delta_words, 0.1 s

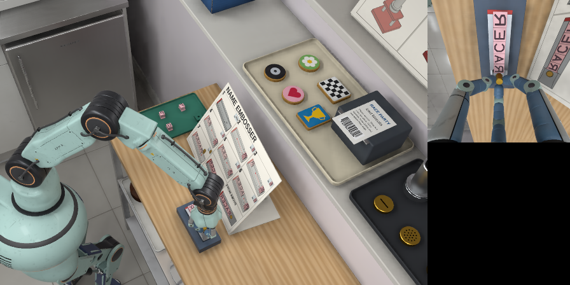R 43 1474 725, 0 100 0, 100 0 -1, 10, tips 0 -13 147, 13 9 147, -8 5 145. Base. Camera 1544, 4 81 59, 100 -5 0

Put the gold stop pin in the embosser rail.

R down 3 tipaway 0 close 10t500505498i496494497m500500500
